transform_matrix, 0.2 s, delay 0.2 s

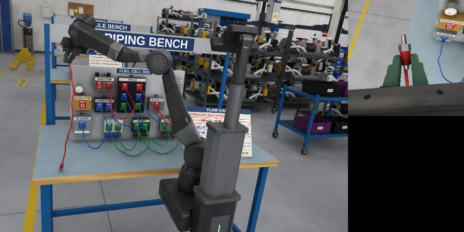R 469 540 528, 55 30 -78, 33 -93 -12, 15. Base. Camera -1059 576 753, 89 -35 -30, -34 -94 11
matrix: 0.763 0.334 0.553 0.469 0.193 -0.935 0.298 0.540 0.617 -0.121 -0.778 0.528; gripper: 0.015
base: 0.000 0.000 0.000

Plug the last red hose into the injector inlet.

matrix: 0.844 0.190 0.501 0.516 0.093 -0.973 0.212 0.478 0.528 -0.132 -0.839 0.458; gripper: 0.000
